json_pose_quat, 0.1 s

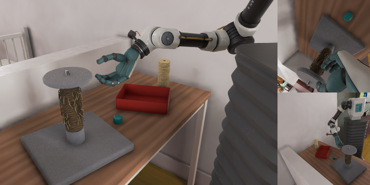R 491 -317 268, 89 45 7, 11 -6 -99, 38, tips 15 21 124, 21 73 125, 4 73 125, -12 74 122, -27 76 109. Base. Camera 455 419 536, -12 -89 -44, -99 12 1
{"arm": {"position": [0.491, -0.317, 0.268], "rotation": [0.604, -0.599, 0.323, -0.415], "gripper": 0.038, "thumb": [0.015, 0.021, 0.124], "index": [0.021, 0.073, 0.125], "middle": [0.004, 0.073, 0.125], "ring": [-0.012, 0.074, 0.122], "little": [-0.027, 0.076, 0.109]}, "base": [0.000, 0.000, 0.000]}

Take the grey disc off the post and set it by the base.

{"arm": {"position": [0.498, -0.313, 0.267], "thumb": [0.015, 0.020, 0.124]}}
